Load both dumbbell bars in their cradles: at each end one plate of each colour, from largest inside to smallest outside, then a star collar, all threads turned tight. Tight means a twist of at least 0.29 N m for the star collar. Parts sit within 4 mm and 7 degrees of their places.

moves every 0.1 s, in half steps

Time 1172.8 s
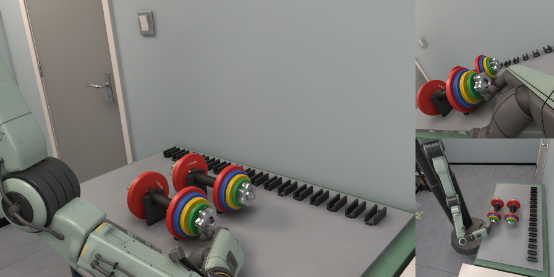C519 R481623435441540570569481570039t519515649i518595650m508552589r486548579e424569398

R489430499
R515442523
R535460538i501503500
R543484544i500508501
R542510546i499512501
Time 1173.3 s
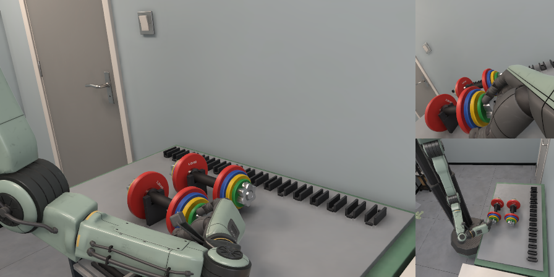C519 R485610440440540569568479570035t519516649i523587649m508552589r486548579e422570401

R534538539i497513501
R521554529i497508500
R504558509i497502499
R489556490i498499499
R473544473i499496500
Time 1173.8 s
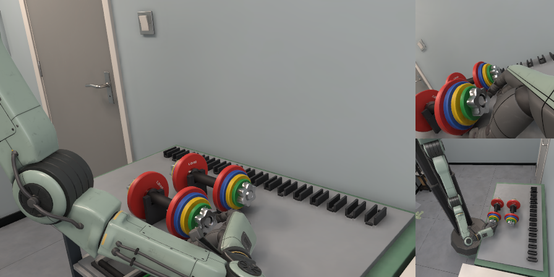C519 R488622445440539570568480570043t520515649i518602649m508552589r486548579e433566400

R463526463i499496500
R455502460i501493501
R455474460i502490500
R465444471i502490500
R480428490i501497500
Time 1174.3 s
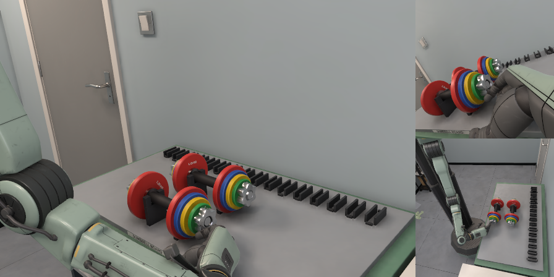C519 R479621435441540570569481570038t519515649i519593649m508552589r486548579e422570399

R506436514i501500501
R529450532i501502501
R541474543i501505501
R544500547i500510500
R537526543i498512500
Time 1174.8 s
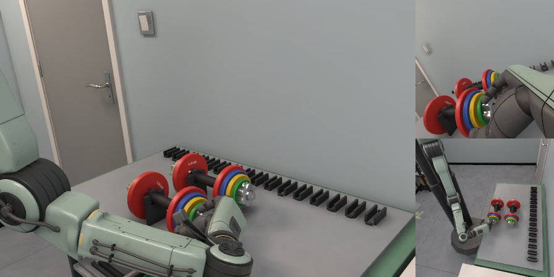C519 R485610442440540570568479570035t519516649i523588650m508552589r486548579e423570401

R527550536i497513500
R513558518i497505500
R499554502i497500500
R495530497i497497500
Ri498496500
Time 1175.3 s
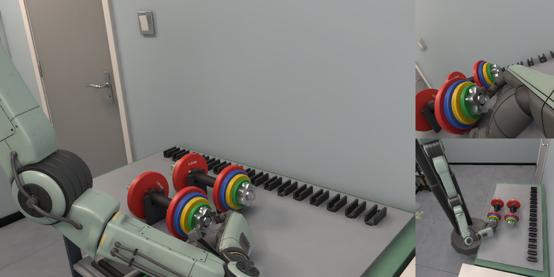C519 R488622446440539570568480570043t520515649i519602650m508552589r486548579e432567401

R500500500i501496500
Ri502496500
R497504496i502496500
R482518482i501496500
R465526467i501496500
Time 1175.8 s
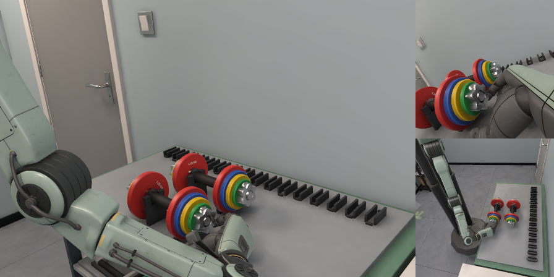C519 R487624445440540569568480570042t520515649i519600650m508552589r486548579e431567400

R455510457i501494500
R453482456i503491500
R461450467i503492500
R476434486
R502434510i502501501
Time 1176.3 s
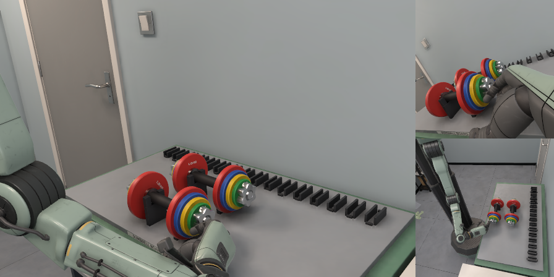C519 R477618435441541570569480570037t520515649i520591649m508552589r486548579e419571400

R520444523i501503501
R520462519506498496500i500505501
R513478513511498492500i499508500
R516488517511500492500i499506500
R523498525511500492500i499502500
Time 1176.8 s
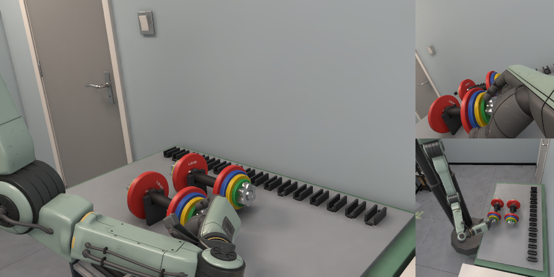C519 R482608441442540571567474569040t519516649i520597650m508552589r486548579e420571402

R526506529509500491500i499500500
R529516528509502491500
R528532525512504490500
R522542522512506490500
R512530515
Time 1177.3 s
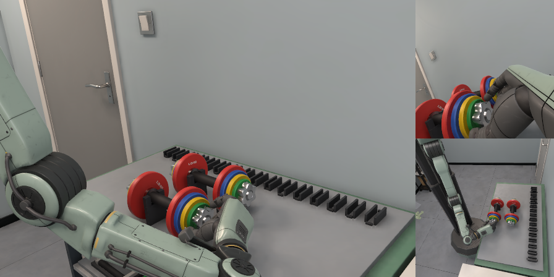C519 R489615448446536576565461565040t520515649i519597650m508552589r486548579e430567401

R504510504501502498500
hold
hold
R499500497513500488500t500502500i500499500
R499502497522500479500t500505500i500495500
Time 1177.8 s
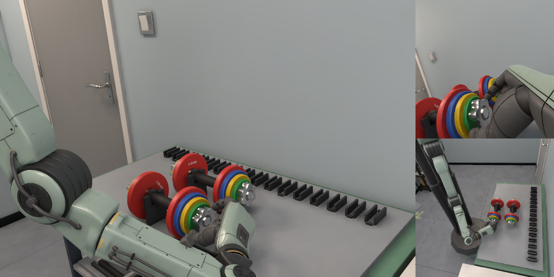C519 R490616449448536577565458564040t520515649i519597650m508552589r486548579e433566401

R501500498514502485500
Rt500504500i500495500
Rt500504500i500495500
R497500501i500494500
R498502499495498506500t500499500i500494500
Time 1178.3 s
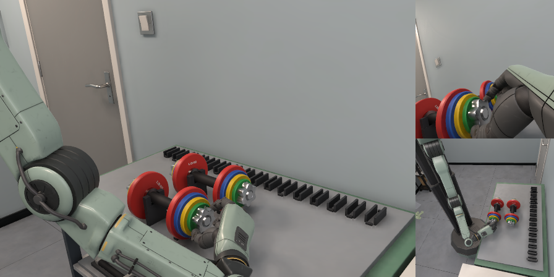C519 R490616449452534581561447559030t519521649i519589650m508552589r486548579e435565400

R499504497489498512500t501506499i501492499
R496504498482500518500t502522496i503477495m500500497r500501497
R495504497476500521500t503536490i506462488m500500496r500500496
R495504497474500525500t503537489i507457485
R496504498473500527500m500500496r500500497
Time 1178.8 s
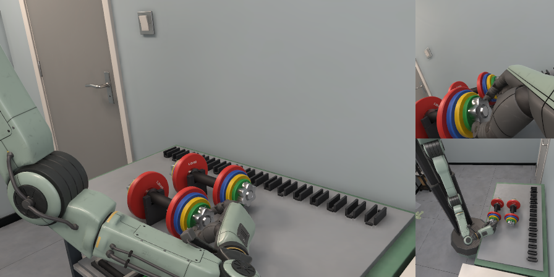C519 R490616448446538575567466566025t520527648i520590650m508552586r486549576e429568401

R496504498473500527500i506456484m500500496r500500497
R496502500473500527500i503457485m500500496r500500497
R496502500473498527500m500500496r500501497
R496504498473498527500m500500496r500501497
R498506499473500527500
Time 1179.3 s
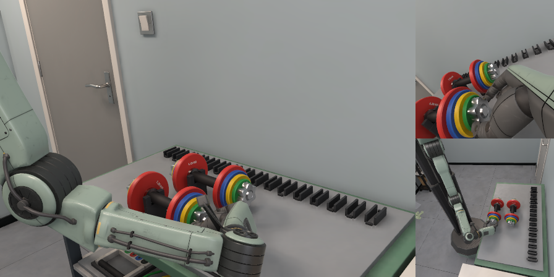C519 R490616448435541564572503570025t521527648i521590651m508552579r486549571e427569403

R498506499473500527500m500501497r500501497
R496504498471498526500
R496506498470498528500
R496506498472500529500m500501499r500502499
R496506498474500525500
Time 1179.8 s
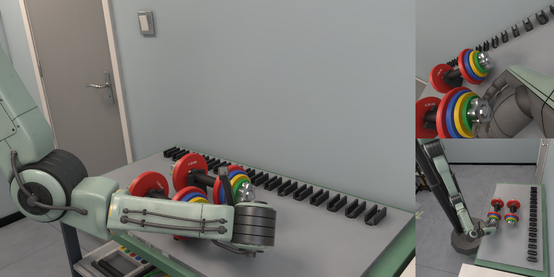C519 R490616449427539556568533566026t519526648i522590651m508553576r486550568e429568405

R495508497478498521500
R494508495483498516500t506535488i504458485
hold
hold
hold
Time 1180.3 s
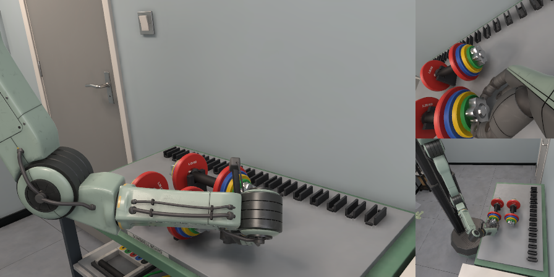C519 R490617448423537551563550559027t521526649i529589651m508554576r486552568e431567406

hold
R497496505t502519496i497476494
R502494510t500499500i500499500
R501494507501496503500i501501500
hold
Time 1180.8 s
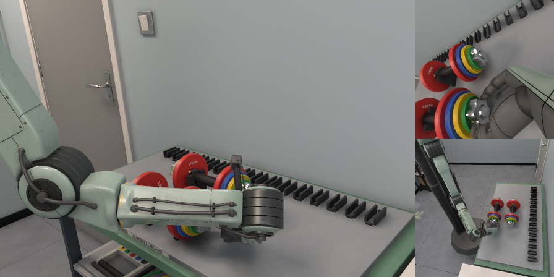C519 R491616449422537551563550559029t519523649i527589651m508554576r486552568e432567406

Rt502501500i501501500
Rt502500500i501501500
Rt502496500i501505501m500500501r500500501
Rt501490500i496512500m500499506r500498505
R499500502504500496500t500489500i495514500m500498509r500499506
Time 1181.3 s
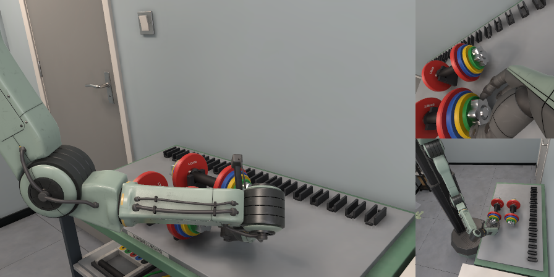C519 R490616449422536550562551560037t521519649i529596651m508554577r486552569e432567406

R497500501510500489500t499494500i492509499m500498509r500499506
R498500499517500484500t498499500i494501499m500500507r500499506
R499500497521500481500t499502500i496497499m500501505r500498505
R499500497517500484500i498496500r500498504
R499500497511500488500t500501500i499496500
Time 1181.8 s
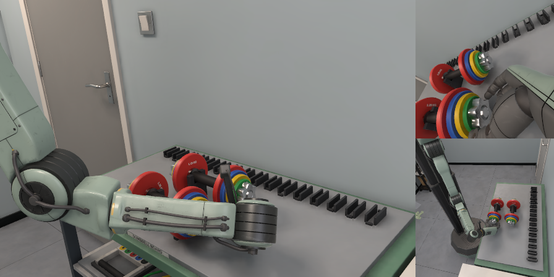C519 R490616449426539555567534566045t520513649i520602650m508553588r486549578e429568405

hold
Ri500498500
hold
R500500500502500501500
hold
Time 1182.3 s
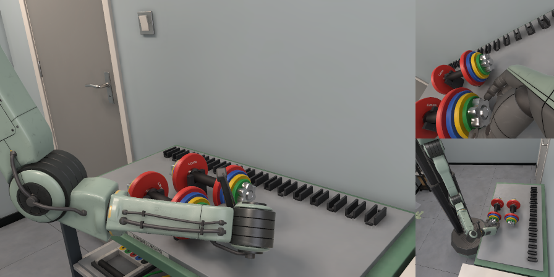C519 R490616449428540557568529567043t520514649i520598650m508553589r486548579e429568405

hold
Rt500502500i500499500
Rt500505500i500495500
hold
Rt500504500i500495500
Rt500504500i500495500
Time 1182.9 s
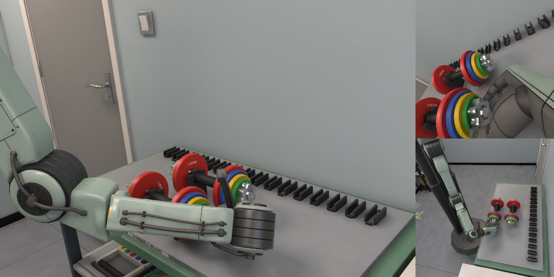C519 R490616449428540557568529567035t520519649i520593650m508553589r486548579e429568405

Rt500504500i500494500
Rt500504500i500494500
Rt500504500i500499500
Rt500504500
Rt501513498i502484497m500500499r500500499
Rt502528493i504468491m500500496r500500497
Rt504540487i507457485r500500496
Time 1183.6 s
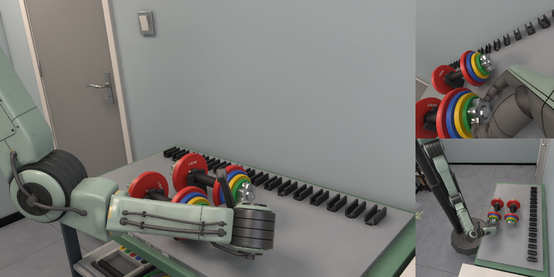C519 R490616449428540557568529567027t520524649i519588650m508553587r486548577e429568405

Rm500500496
Rt504540487i508458485m500500496r500500497
Rm500500496r500500497
Rm500500496r500500497
Rm500500496r500501497
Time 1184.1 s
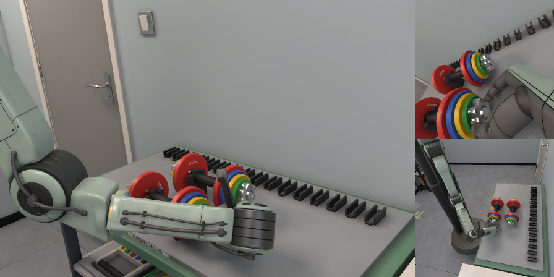C519 R490616449428540557568529567026t520525649i519588650m508553580r487548572e429568405

R498500499494500504500
R497502496488502510500m500500497r500501497
R496506496483502516500
R496508496478500521500m500501498r500501497
R495508493477500524500
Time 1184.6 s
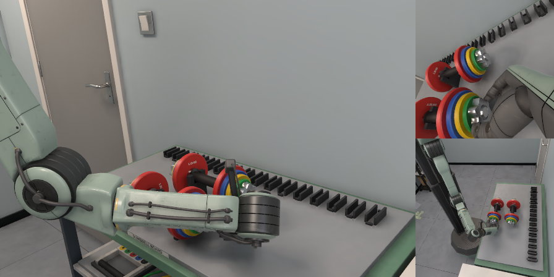C519 R490616449423538552564545562026t519525649i519588650m508554576r486550568e431567405

R494508495474500525500
R496508496474500525500r500502499
R496508496473498527500
R494508495473498527500
R494508495475500523500
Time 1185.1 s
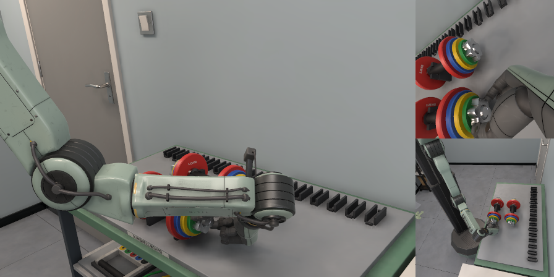C519 R490616449417531545553568551027t519525649i519588650m508554576r486552567e437565407

R494508495480498517500
R494506495487498513500
hold
hold
R498500499496500503500t503531491i504468490
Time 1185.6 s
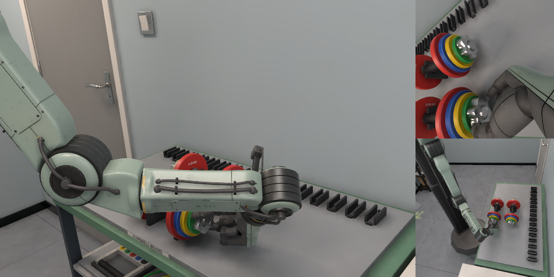C519 R490616449414528543547576545027t519525649i521588650m508554576r486552567e440563408

R503498504t501511498i501489498
R503498504t501500500i500501500
Rt501500500
Rt502500500i500501500
Rt501500500
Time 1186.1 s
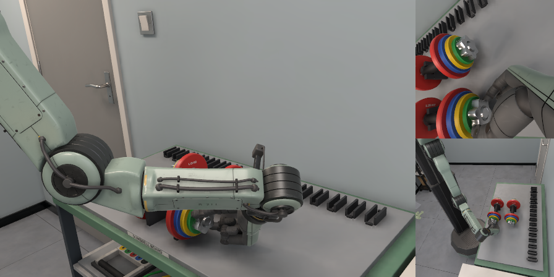C519 R491616450414528542546577544031t518522649i520590650m508554576r486552567e441563409

Rt501498500i500502500
Rt502493500i500507500m500499504r500498504
R498500499505500494500t502490499i500511500m500500507r500498506
R498498499513500488500t501493500i500508500m500500507r500499506
R498498499518500482500t499498500i499503500m500500507r500499507
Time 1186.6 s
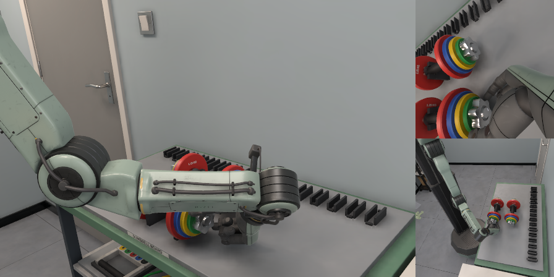C519 R491616450415530544551571548045t520513649i520600650m508554583r486550573e439564408

R499498497523500476500t499501500i499498500m499499506r500499506
R497500496527500473500m499499505r500498505
R497498496529500474500i500499500r500499503
R497498496529500474500
R499500497527500473500
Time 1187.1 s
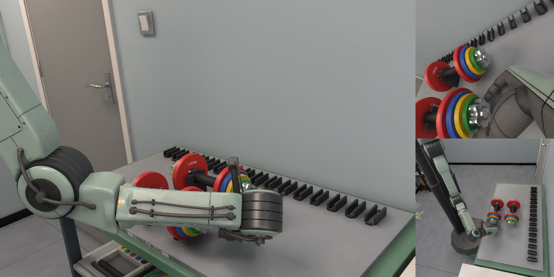C519 R491616449423538551564545562042t519514648i519598650m507552589r487548579e432567406

R499500497527502473500
R496500498529500474500
R496500498528500476500
R499500497526500475500
R499500497527500473500
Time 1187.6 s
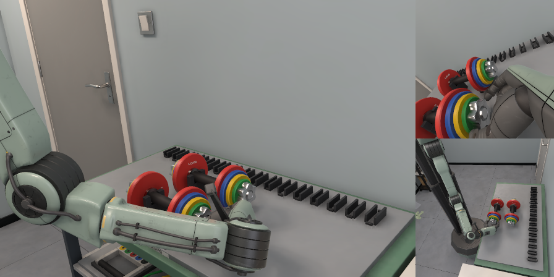C519 R491616449434542563571506570042t519514648i519598650m507552589r487548580e427568404

R497500496529500474500
R497500496528500476500
R499500497525502477500
R499500497518502482500
R498500499513500488500
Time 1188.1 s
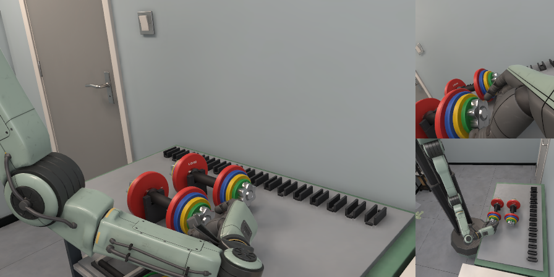C519 R491616449443539573570476567042t519514648i520598650m507552589r487548580e428568402

hold
R500502500501500498500
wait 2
Rt500502500i500498500
Rt500505500i500495500
hold
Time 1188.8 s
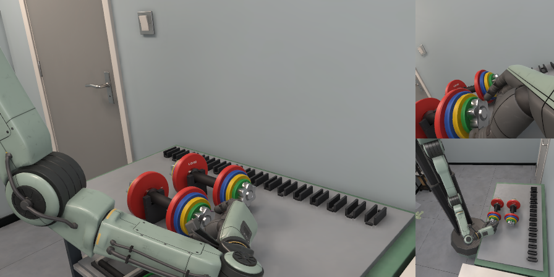C519 R491616449444539573569474567040t519516648i520596650m507552589r487548580e429568402

Rt500505500i500495500
Rt500504500i500495500
Rt500504500i500495500
Rt501503500i500495500
Rt501499500i500495500
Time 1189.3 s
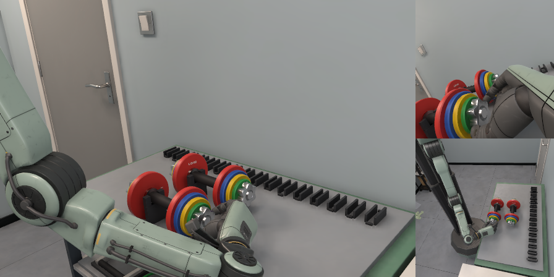C519 R491616449444539573569474567031t519521649i520589650m507552589r487548580e429568402

Ri500498500
Rt501514498i502486497m500500499r500500499
Rt502531493i504471492m501500496r500500496
Rt503542488i506460486
Rm500500496r500500496
Rt504541487i507460485m500500496r500500497
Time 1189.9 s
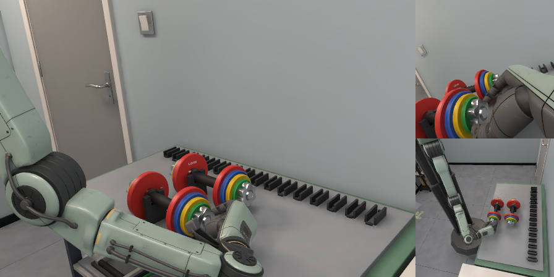C519 R490616449444539573569474567027t519523648i519586650m508552585r487548575e429568402

Rm500500496r500500497
R498500499m500500496r500501497
R495498497
R491498496m500500496r500501497
R491500496500496500500
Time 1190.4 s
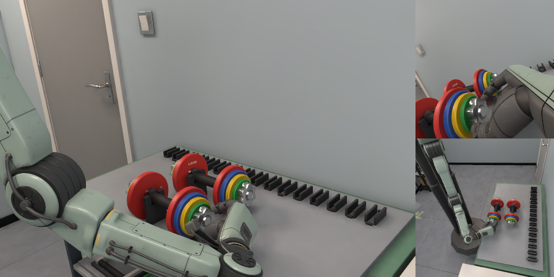C519 R491617448445539574570475566026t520525648i526587650m508552579r487550571e428568402

R490502493495496506500t504539487i500459485m500501497r500501497
R490504493487498512500
R489502495483496516500
R491500496483494516500t505537488m500501499r500501499
R492502498483494516500
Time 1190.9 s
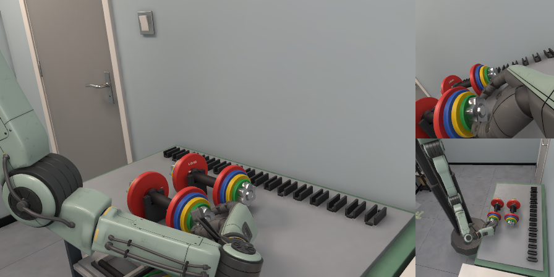C519 R491617448440540569573490568026t520527648i530589651m508554576r486551568e426569402

R492502498482494518500
R492502498481494520500t508537487i496457484
R492502498479494519500
R492504498479494519500t513537487
R495508497478496521500t505537488i505456485
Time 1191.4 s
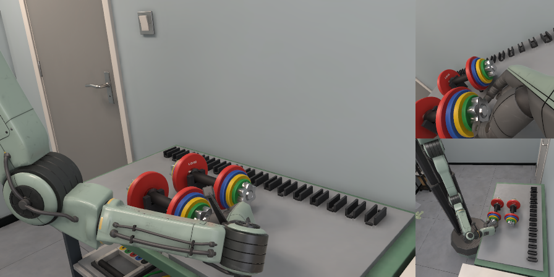C519 R490616448433541562571512569025t521529648i519591650m508554575r486551568e427568403

R496508498478500521500
R496506500479500519500
R494500504480498517500
R493498501483496516500
R493498501490494511500t505538486i490458484
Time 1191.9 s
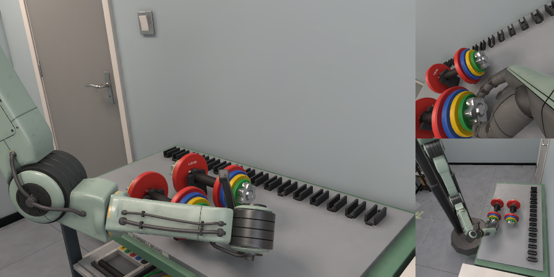C519 R490618448427539556569536563025t518527648i537588650m508554575r486551568e429568405

hold
Rt509538487
Rt507537488
hold
R494510495496500504500
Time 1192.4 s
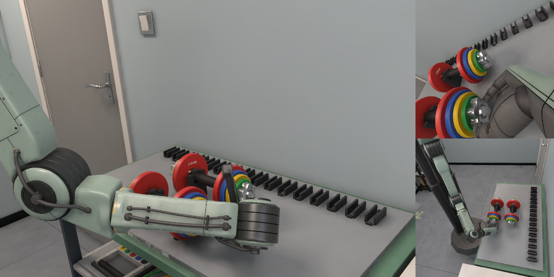C519 R490616448425539554566537565026t517527648i521590650m508554575r486551568e430567405

R492510494492502507500
R492510494487502509500
R494510495485500512500
R494510495487500513500
R494510495485502512500
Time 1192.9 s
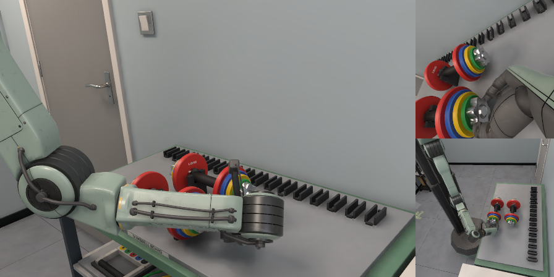C519 R490616448422537551563547562026t518527648i521590650m508554575r486551568e432567405

R494510495485502512500
R494508495486500511500
R494510495486500511500
R494510495487500513500
R494510495486500515500
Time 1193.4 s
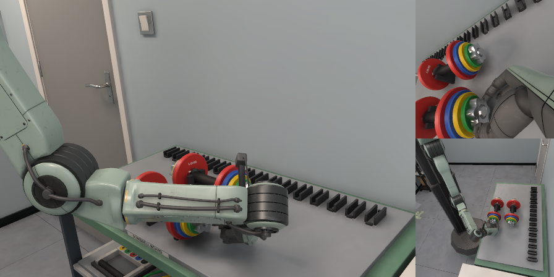C519 R490616448420535549560556557026t516526648i523589650m508554575r486551568e434566406

R492510494484500514500
R492510494484498514500
R492510494484498514500
R492510494487500513500
hold
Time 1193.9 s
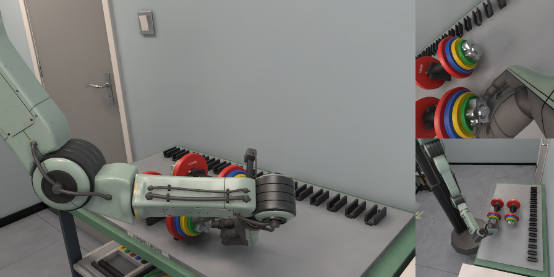C519 R491616448416531545553568551027t517526648i523589650m508554575r486551568e438565407

hold
hold
Rt503522495i501475494
Rt500502500i500498500
Rt500499500i500501500
hold
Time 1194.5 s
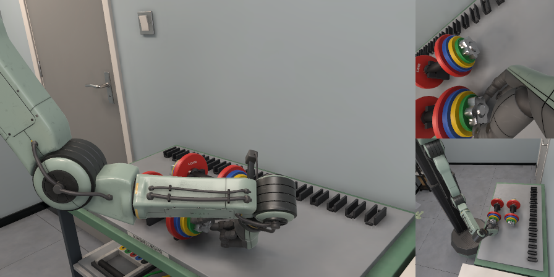C519 R490617448416531545552570550030t517524648i524592650m508554575r486551568e438565407

Rt499500500i500499500
Rt500499500i500499500
Rt500496500i500502500
Rt501490500i498507500m500499506r500498505
Rt502489500i497511499m500497509r500497508
